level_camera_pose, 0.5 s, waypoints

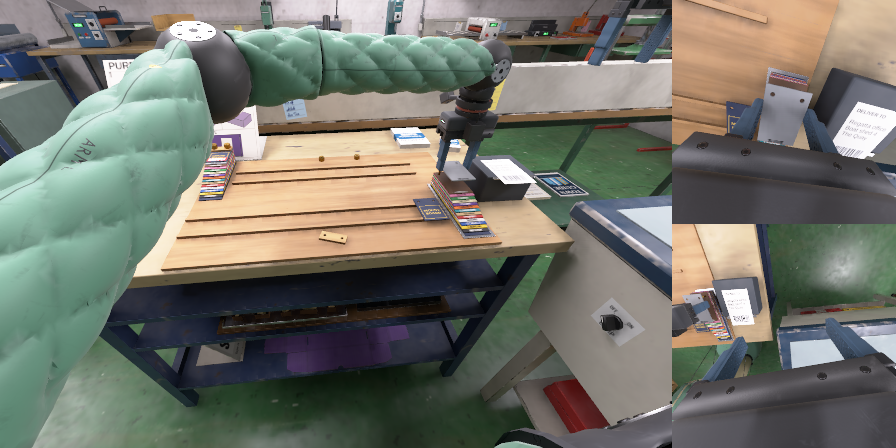R 561 91 607, 0 100 0, 97 0 24, 110. L 287 311 586, 0 100 0, 99 0 11, 57. Camera 400, 0 65 76, 100 1 0
R640523402500600500597500524110 L572578396500600500599500511057

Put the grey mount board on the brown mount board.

L572579396500600500600500510054
